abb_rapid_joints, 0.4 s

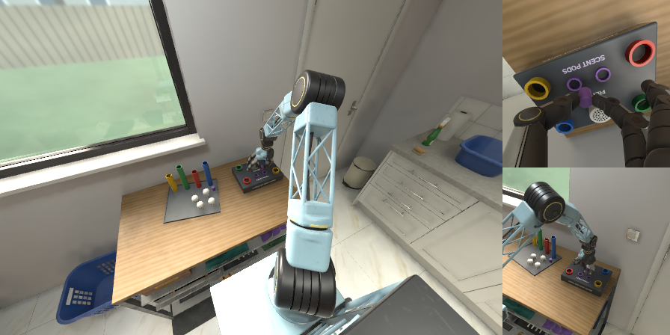R joints 36 44 18 100 -16 31 -77, 735 -263 152, 15 1 -99, 38 92 7, 16, tips 0 -22 175, 30 95 176, 0 18 177, -30 95 176. Torso joints 582. Base. Camera 14 166 938, 65 -31 -69, -43 -90 0
MoveAbsJ [35.8,43.8,17.9,99.5,-16.3,31.3,-77.4], vmax, fine, tool0;
g_MoveTo 15.9;
Set_thumb [0.0,-21.5,174.5];
Set_index [30.3,95.2,175.9];
Set_middle [0.0,17.7,177.2];
Set_ring [-30.3,95.2,175.9];
Set_torso [581.9];
Set_base [0.0,0.0,0.0];

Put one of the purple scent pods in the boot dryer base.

MoveAbsJ [36.6,45.3,16.9,98.8,-16.5,29.8,-77.2], vmax, fine, tool0;
g_MoveTo 1.3;
Set_thumb [0.0,9.9,158.9];
Set_index [30.3,94.9,175.9];
Set_middle [0.0,-29.5,148.1];
Set_ring [-30.3,95.0,175.9];
